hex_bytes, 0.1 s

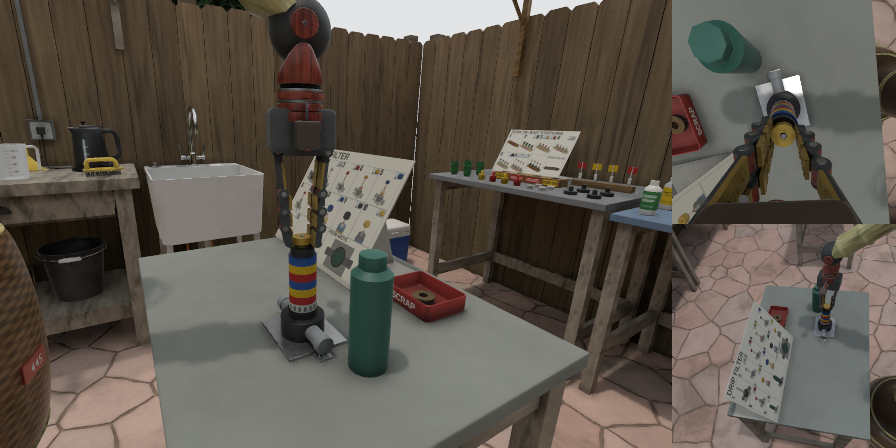R -50 162 520, 0 100 0, -95 0 -33, 27. Base. Camera 338, 1 27 96, 100 -2 0

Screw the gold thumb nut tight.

8017FB7FF80080180CFFD800800800
